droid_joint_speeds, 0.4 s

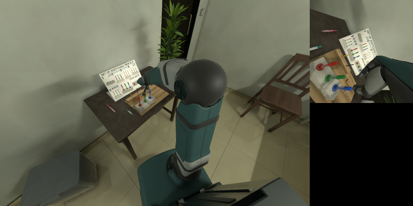R joints -3 9 118 6 -36, 600 19 224, 27 -34 -90, 86 51 6, 14, tips 15 26 124, 16 67 125, 6 43 74. Torso joints 529. Base. Camera 14 148 728, 62 -21 -75, -32 -95 0

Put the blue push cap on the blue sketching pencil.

[0.00, -0.01, 0.01, 0.00, 0.00, 0.86, 0.000, 0.000, 0.000, 0.000, 0.000, 0.000, 0.000, 0.000, 0.000, 0.000, 0.000, 0.000, 0.000]
